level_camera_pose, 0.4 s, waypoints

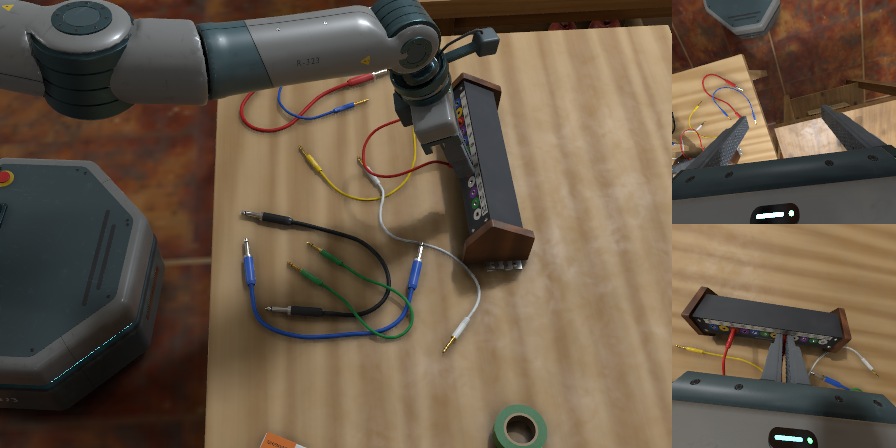R 158 875 683, 37 93 1, 5 -1 -100, 7. L -46 650 1128, 0 100 0, 5 0 100, 128. Camera 1778, -1 83 56, 100 2 0
R539719421537593501505499400007 L488662532500600500505500600128

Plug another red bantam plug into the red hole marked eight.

R539719421538592502505500400000 L489662532
